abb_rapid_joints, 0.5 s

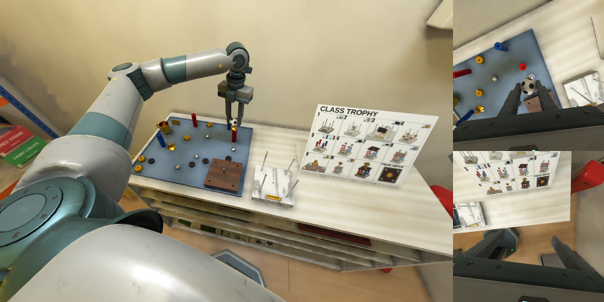R joints 118 59 -93 106 -70 106 -131, 527 -372 355, 0 0 -100, 0 -100 0, 128. L joints 87 44 -80 100 -91 98 -125, 624 262 177, 1 0 -100, 0 -100 0, 40. Torso joints 680. Head 28 49. Camera 125 36 602, 58 31 -75, 47 -88 0
T_ROB_R: MoveAbsJ [118.2,59.3,-93.0,105.5,-70.1,106.4,-131.3], vmax, fine, tool0;
T_ROB_R: g_MoveTo 128.0;
T_ROB_L: MoveAbsJ [87.5,44.3,-79.6,99.6,-91.1,98.4,-125.0], vmax, fine, tool0;
T_ROB_L: g_MoveTo 40.0;
Set_torso [680.0];
Set_head [27.8,48.7];

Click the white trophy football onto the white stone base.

T_ROB_L: MoveAbsJ [91.4,33.0,-78.5,108.0,-85.5,101.0,-104.5], vmax, fine, tool0;
T_ROB_L: g_MoveTo 30.1;
